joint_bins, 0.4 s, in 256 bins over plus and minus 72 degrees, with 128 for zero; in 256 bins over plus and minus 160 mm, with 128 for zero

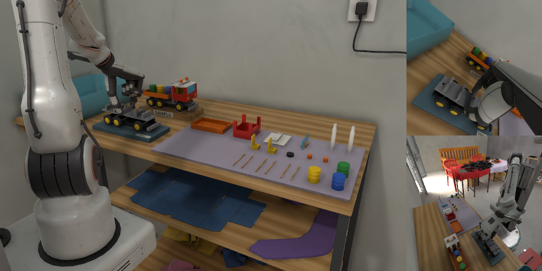R joints -42 4 116 -53 42 58, 530 318 93, 3 0 -100, 100 4 3, 25, tips 21 35 177, 22 98 178, 9 64 89, -14 60 80, -31 60 72. Torso joints 375. Base. Camera -258 -545 465, 76 51 -40, 55 -84 -3

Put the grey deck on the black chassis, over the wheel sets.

128 129 128 126 128 129 19 128 128 128 128 128 128 128 128 128 128 128 128 128 128 128 128 128 128 128
